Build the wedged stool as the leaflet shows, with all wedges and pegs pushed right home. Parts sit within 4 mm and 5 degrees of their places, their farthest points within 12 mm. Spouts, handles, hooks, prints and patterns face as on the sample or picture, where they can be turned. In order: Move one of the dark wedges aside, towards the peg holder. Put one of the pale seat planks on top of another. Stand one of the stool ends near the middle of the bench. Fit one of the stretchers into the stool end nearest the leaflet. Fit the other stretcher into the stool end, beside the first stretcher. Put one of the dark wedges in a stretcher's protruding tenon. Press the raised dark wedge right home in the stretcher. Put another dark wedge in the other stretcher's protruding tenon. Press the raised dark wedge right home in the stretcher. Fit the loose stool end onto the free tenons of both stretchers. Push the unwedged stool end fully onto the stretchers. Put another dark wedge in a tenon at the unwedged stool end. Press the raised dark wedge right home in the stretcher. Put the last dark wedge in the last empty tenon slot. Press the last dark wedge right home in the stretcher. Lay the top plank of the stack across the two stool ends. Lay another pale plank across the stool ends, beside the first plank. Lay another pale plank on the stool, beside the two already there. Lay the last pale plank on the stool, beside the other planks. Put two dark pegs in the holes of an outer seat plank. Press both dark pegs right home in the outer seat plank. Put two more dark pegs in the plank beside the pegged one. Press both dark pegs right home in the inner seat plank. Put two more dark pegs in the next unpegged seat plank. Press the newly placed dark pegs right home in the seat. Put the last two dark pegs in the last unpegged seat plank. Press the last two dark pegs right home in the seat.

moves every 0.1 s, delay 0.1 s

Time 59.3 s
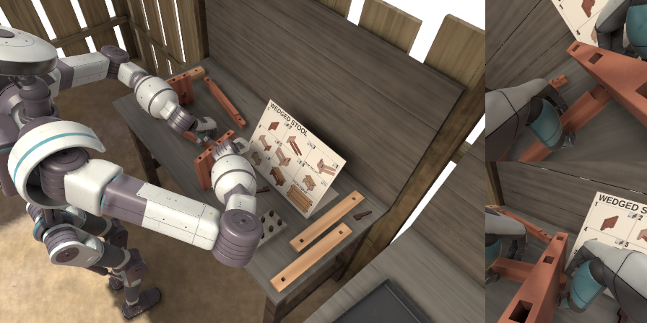C552 R485811496479595521569499572028t521524653i522590654m508554593e491719357 L454812521491599508433500426043t521474653i530410655m506411655e355747575

L498485501500500499500e498491505
L494482503499500498500e492489509
L485482510497500495500e475491514
L475486517495499492500e455494519
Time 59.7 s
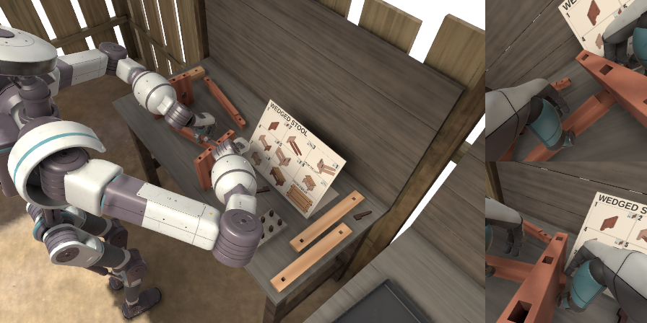C552 R485811495479595521569499572027t521525653i522590654m508554593e491719357 L452806522494600507433501426043t521474653i530410655m506411655e354744577

L464492524492499488500e432494522
L457497529491499485500e414491521
L453500530490499484500e404488516
L454496529489499483500e403482509
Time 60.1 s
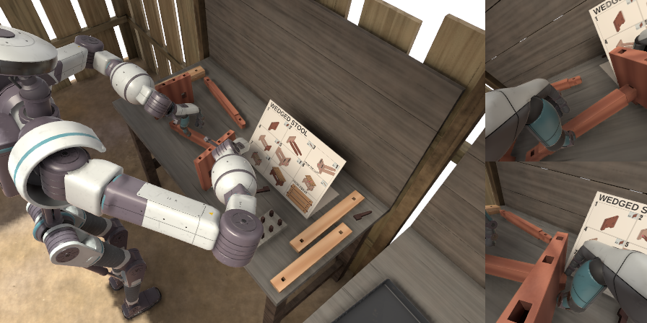C552 R485811496479595521569499572027t521525653i522590654m508554593e491719357 L437803532512599496435505424043t521474653i530410655m506411655e328741586

L456492527489499483500e406476503
L459488525490499483500e411470498
L461487524490499483500
L464489523490499483500
